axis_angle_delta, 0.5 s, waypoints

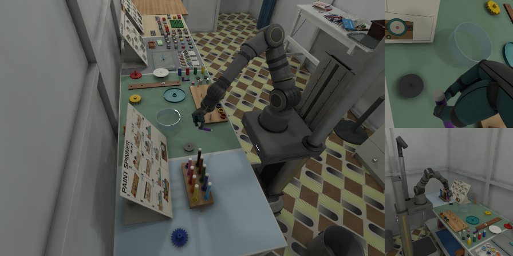R 428 -25 138, -10 35 -93, 55 -76 -35, 2, tips 13 30 104, 13 51 105, 5 38 53. Base. Camera 631 604 858, -17 -65 -74, -98 20 5

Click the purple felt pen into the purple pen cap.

position: 2.8 4.6 2.5; rotation: 0.56 -0.59 0.59 25.1; gripper: 0.0; thumb: 0.2 1.2 -0.4; index: 0.2 -1.1 -0.4; middle: 0.0 0.0 0.0
base: 0.0 0.0 0.0
